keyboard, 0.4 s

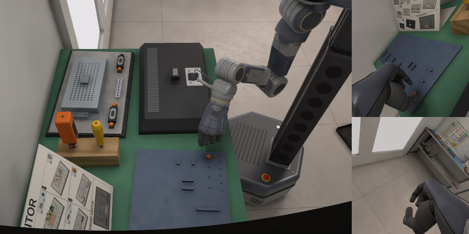R 280 858 1754, 0 100 0, -42 0 91, 4, tips 18 33 106, 18 61 108, 7 43 74, -10 40 66, -22 39 60. L 128 844 569, -1 100 0, 36 0 93, 13, tips 15 -27 124, 15 -67 126, 6 -44 75, -10 -40 66, -21 -39 59. Base. Camera 935, 3 79 61, 100 -4 0

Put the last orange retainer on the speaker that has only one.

L> d18 f21 s21 q4 x1
